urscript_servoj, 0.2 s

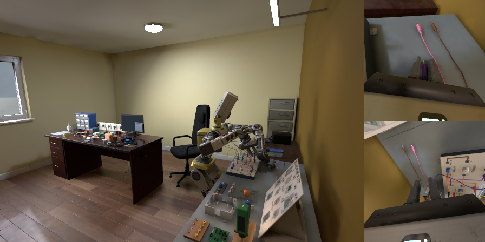R joints 111 78 -84 134 99 -77 -30, 374 -224 211, 43 29 -85, -90 10 -42, 22. L joints 97 0 -124 86 69 -100 -33, 490 112 17, 41 68 -61, 86 -51 0, 19. Torso joints 321. Base. Camera 503 -1554 671, -46 87 -17, 89 46 -2
servoj([1.9348, 1.3659, -1.4747, 2.3325, 1.7216, -1.3383, -0.5204]) # right
rq_move(205) # right
servoj([1.6890, 0.0049, -2.1656, 1.5074, 1.2083, -1.7461, -0.5784]) # left
rq_move(212) # left
set_torso([0.321])
set_base([0.000, 0.000, 0.0000])

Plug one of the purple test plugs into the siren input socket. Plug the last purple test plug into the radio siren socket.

servoj([1.6883, 0.0057, -2.1644, 1.5071, 1.2110, -1.7456, -0.5816]) # left
rq_move(205) # left
